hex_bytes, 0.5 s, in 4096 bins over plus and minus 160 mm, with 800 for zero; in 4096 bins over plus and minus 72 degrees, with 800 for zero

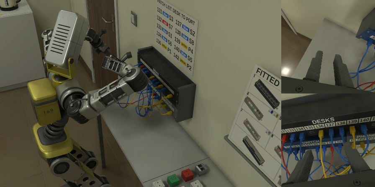R -17 896 1468, 70 56 44, 54 0 -84, 60. L -204 940 1769, 44 82 36, 64 0 -77, 23. Base. Camera 1245, 0 57 82, 100 0 0

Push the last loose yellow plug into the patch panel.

79C8656DA83C86F7D574C800800800800800800CAC800800800
